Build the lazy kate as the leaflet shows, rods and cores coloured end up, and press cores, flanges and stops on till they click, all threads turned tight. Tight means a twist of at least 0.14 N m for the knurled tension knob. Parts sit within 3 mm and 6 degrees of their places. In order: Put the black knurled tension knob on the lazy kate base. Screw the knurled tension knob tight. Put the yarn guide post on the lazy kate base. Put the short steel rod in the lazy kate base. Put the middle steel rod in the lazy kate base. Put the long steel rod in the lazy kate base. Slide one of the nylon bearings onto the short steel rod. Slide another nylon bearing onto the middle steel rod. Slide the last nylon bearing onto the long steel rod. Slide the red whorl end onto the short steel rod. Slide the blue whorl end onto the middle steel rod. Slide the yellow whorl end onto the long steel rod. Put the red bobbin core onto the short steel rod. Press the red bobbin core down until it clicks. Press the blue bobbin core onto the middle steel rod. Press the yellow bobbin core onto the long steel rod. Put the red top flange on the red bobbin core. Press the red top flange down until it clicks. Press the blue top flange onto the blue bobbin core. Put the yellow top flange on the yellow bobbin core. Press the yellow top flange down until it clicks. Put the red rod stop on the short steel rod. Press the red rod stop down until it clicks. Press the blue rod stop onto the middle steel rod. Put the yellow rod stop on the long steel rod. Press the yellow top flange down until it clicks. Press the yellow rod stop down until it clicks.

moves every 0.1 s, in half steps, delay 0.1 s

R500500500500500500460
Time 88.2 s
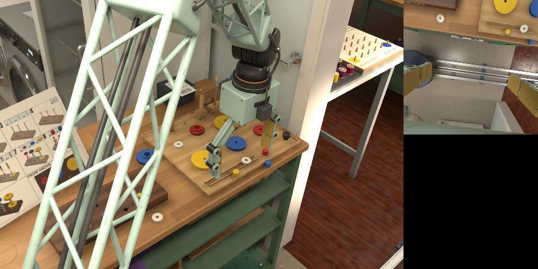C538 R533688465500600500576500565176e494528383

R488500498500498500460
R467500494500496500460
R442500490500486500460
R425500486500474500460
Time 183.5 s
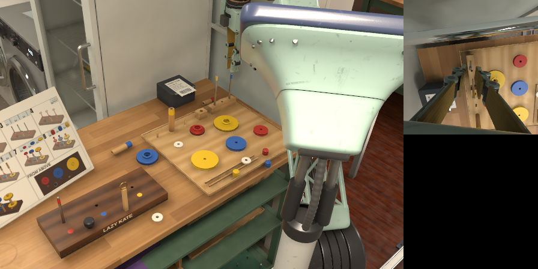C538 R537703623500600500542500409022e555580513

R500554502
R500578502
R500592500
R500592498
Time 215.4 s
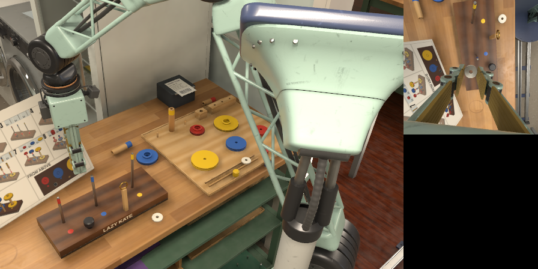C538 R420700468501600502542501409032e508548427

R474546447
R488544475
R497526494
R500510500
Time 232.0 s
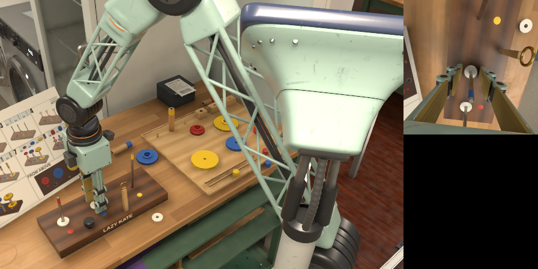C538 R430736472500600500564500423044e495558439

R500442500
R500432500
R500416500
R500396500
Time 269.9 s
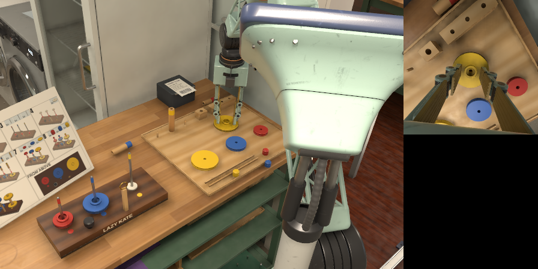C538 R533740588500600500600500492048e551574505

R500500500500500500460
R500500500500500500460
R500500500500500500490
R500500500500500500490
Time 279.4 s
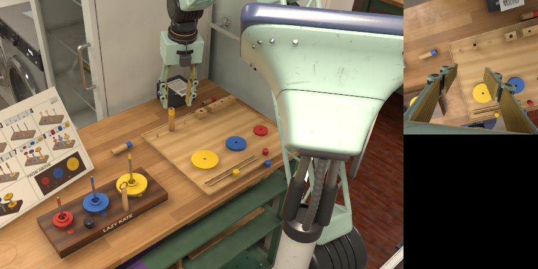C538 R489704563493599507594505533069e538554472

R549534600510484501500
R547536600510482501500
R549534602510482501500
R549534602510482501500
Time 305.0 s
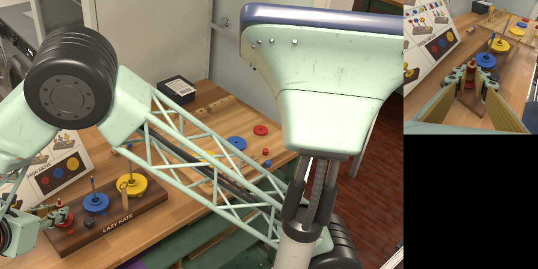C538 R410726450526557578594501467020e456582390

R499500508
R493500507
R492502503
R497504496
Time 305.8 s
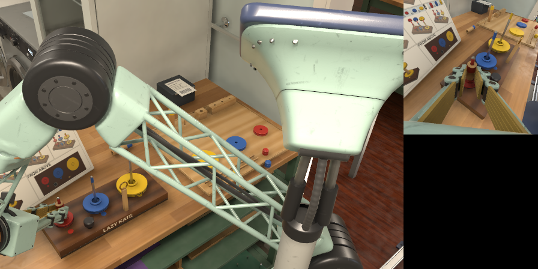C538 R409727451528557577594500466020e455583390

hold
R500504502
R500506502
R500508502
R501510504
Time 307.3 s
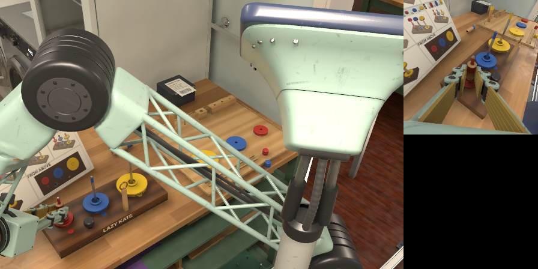C538 R409727451528557577594500466020e455584390

hold
hold
hold
hold
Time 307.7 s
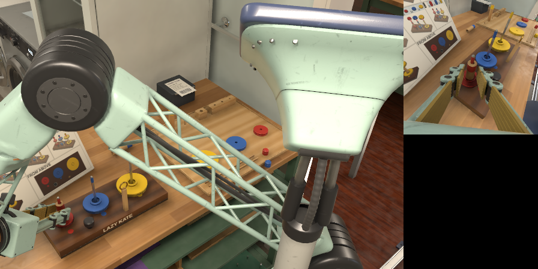C538 R409728451528557577594500466032e455584390

hold
R496486488
R490470475
R487456466
R487454468498500502500
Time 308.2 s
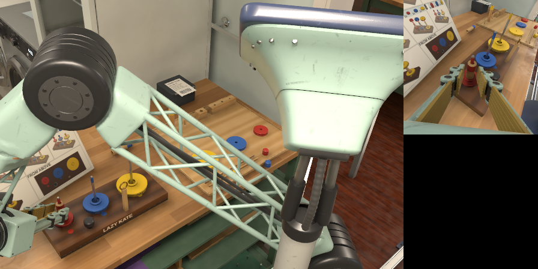C538 R408723447528557577594500466032e457581388

R492460475491504509500
R498464486480510517500
R500472498473512522500
R501478506469514525491
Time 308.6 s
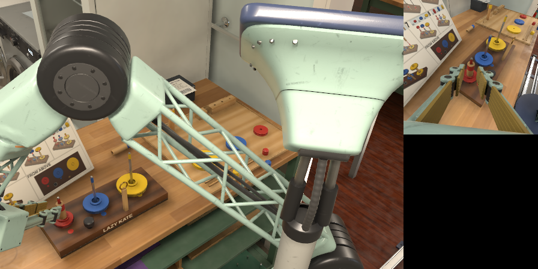C538 R406715443525568569592505461032e467572390

R503484510470516527500
R504486516469516525500
R507488517469516523500
R505492519467516523500
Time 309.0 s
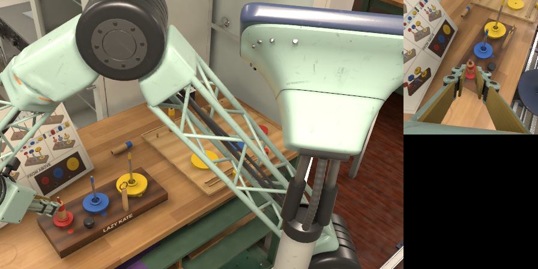C538 R407712445519582553587511451023e479562400

R507494519467518521500
R509496519466518519500
R507496519466518519500
R507494519466518519500
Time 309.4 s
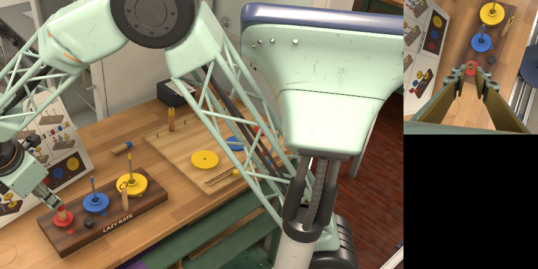C538 R408711449512594531578511438023e490555411

R507494519466518517500
R507496521468518515500
R507494523471518512500
R507494523475514510500
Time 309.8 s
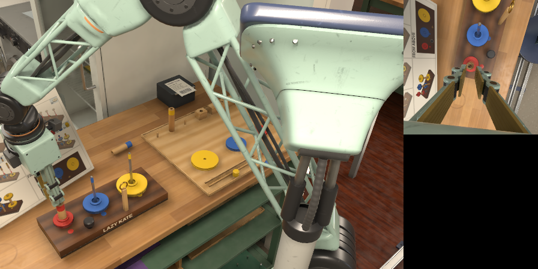C538 R410710453503600509568504427023e497553421

R506496515
R503500506494502503500
hold
hold
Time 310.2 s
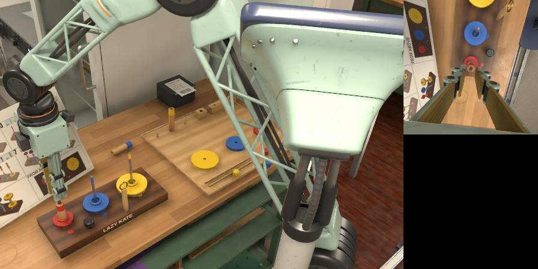C538 R411709455500600500564500424023e499552424

R502514500
R502528500
R500536500
R500530498
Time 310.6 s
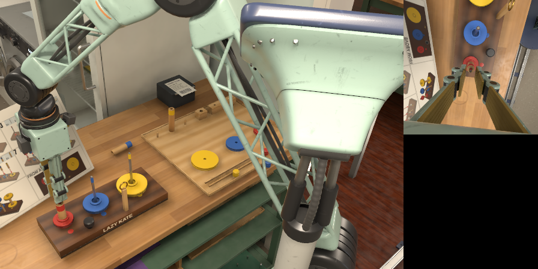C538 R411713455500600500564500424023e496554425

R500516500
hold
R500498500
R500500500500500500489
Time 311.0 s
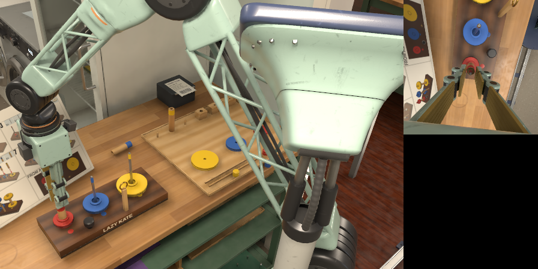C538 R411716455500600500564500424023e495554425

hold
hold
hold
hold
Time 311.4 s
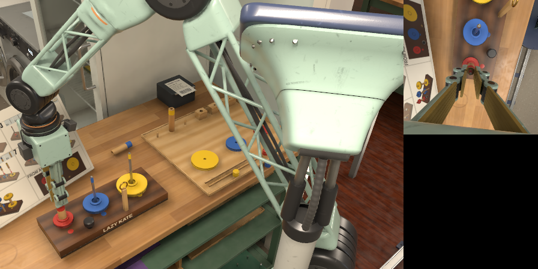C538 R411716455500600500564500424012e495554425

hold
R500502500
R500506500
R500508500
R500508500
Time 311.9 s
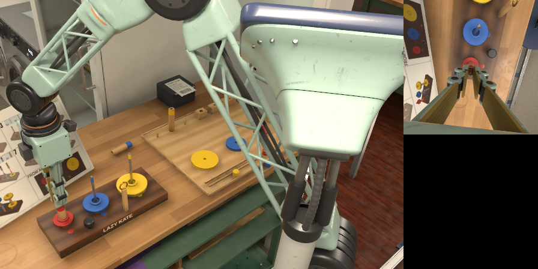C538 R411717455500600500564500424012e495555426

R500506500
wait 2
R500510500
R500514500
R500520500
R500526500
R500532500
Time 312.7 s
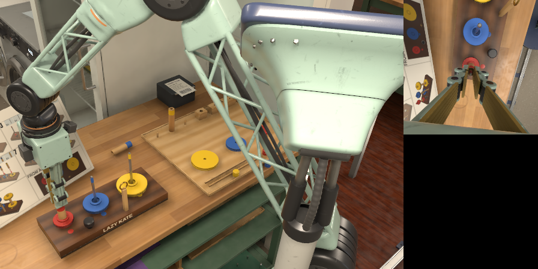C538 R411718455500600500565500424012e494555426

R500536500
hold
hold
R502526498
R502518498
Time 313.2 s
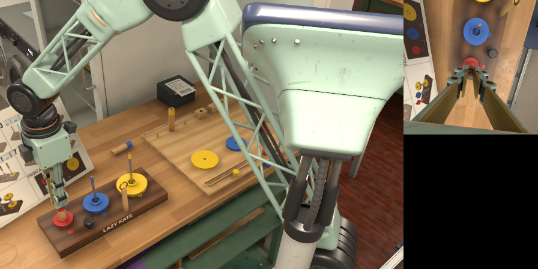C538 R411718455500600500565500424012e494555426

R502510500
R500506500
R500504500
hold
hold
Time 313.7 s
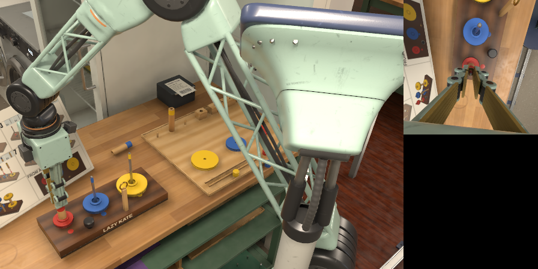C538 R411717455500600500564500424012e494555426

R500486500
R500464500
R503440504
R506432513498500500524
R516436542495500505500
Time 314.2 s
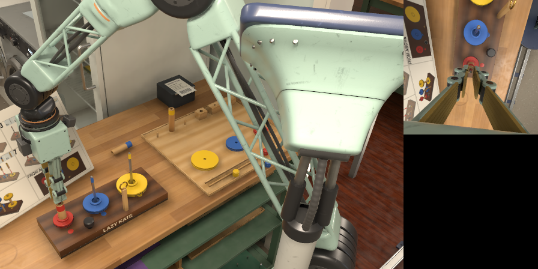C538 R411709456499600500565500424012e500551424

R525446573491498507500
R534472596486496512500
R533498602482496515500
R538520606482498517500
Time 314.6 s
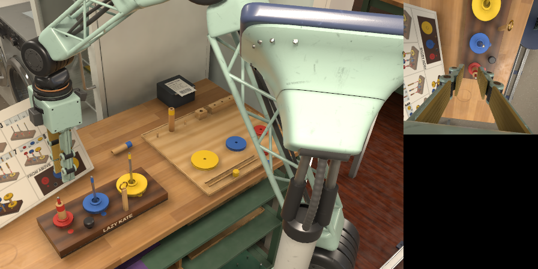C538 R416700471493599492566499425036e509549434

R536530606483498519500
R538536606483496519500
R538542606483496519500
R536544604483498519500
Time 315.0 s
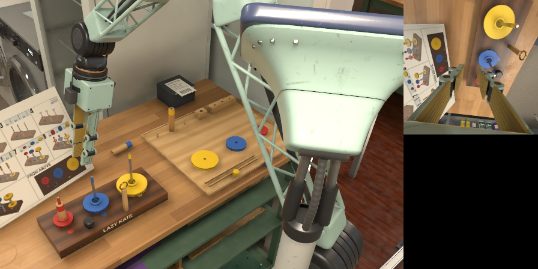C538 R424706493480596478568497427036e512554453

R535546602485498520500
R535548600485498520500
R535546600485498520500
R535548602485498518500
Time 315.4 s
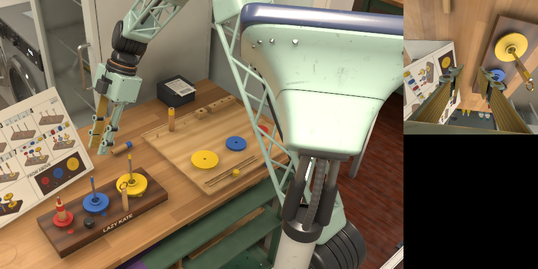C538 R432717516467587464570498429036e514565476

R535546602485498520500
R535548602483498521500
R537546602483498521500
R535546600487500518500
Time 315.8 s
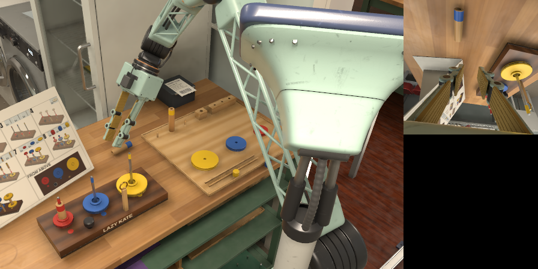C538 R439725535457578454572498431036e518581501

R532544592490500514500
R525536573
R518526552499502504500
R507510523502502502500
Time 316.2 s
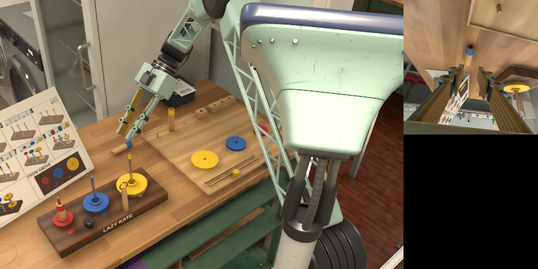C538 R445733552452570448573499432036e522596516

hold
R498500498
hold
hold
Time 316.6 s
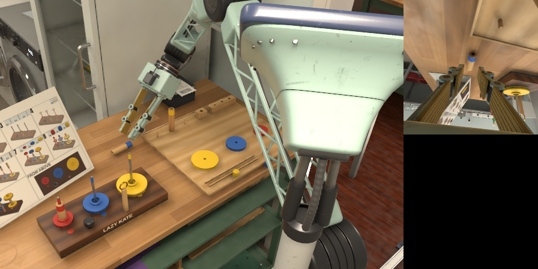C538 R446734554451571449572500431036e522596516

R493510491500504500500
R484524484500506500500
R474538474500506500500
R467544470
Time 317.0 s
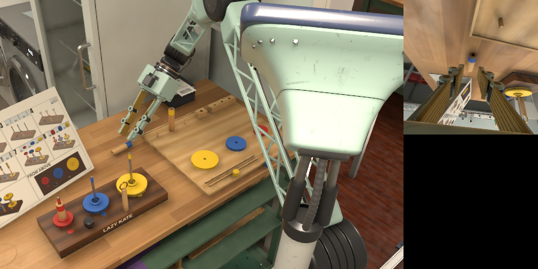C538 R443737552450571450571500429036e520596516

R472540472
R479528481
R490512489
R497504496
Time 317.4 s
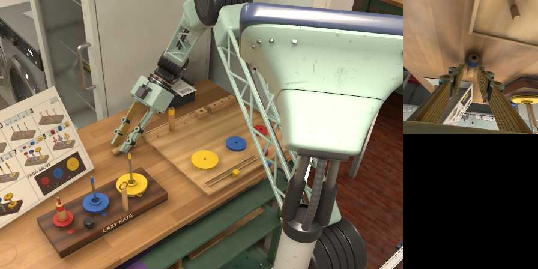C538 R438744547449570450570500429036e516599516

hold
hold
R500500500500500500463
hold
hold
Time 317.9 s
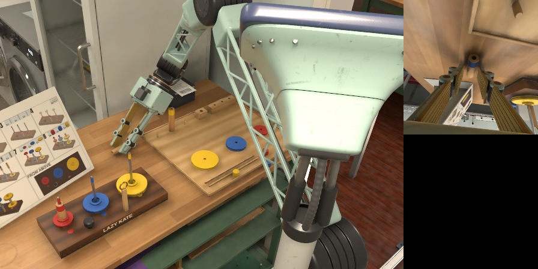C538 R438744547449571450570500429036e516598516

hold
hold
hold
hold
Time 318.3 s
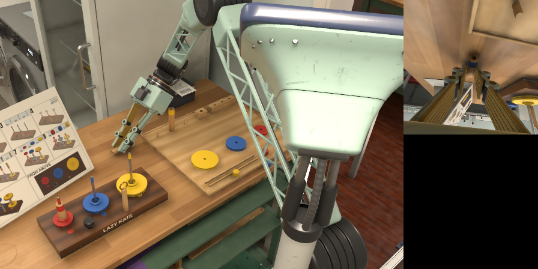C538 R438744547449571450570500429020e516598516

hold
R500478498
R499454492502500498500
R498430476508500489500
R494424456517500479500
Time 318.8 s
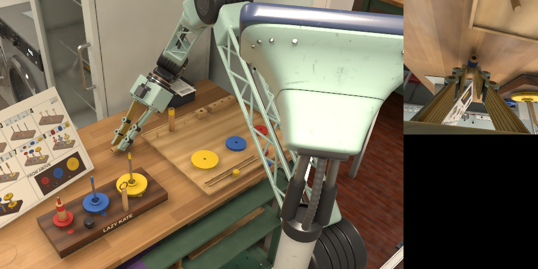C538 R438738546450571451570500428020e517592510

R492432447524500472500
R492446445528500468500
R492460445525498466500
R492464443525498466500
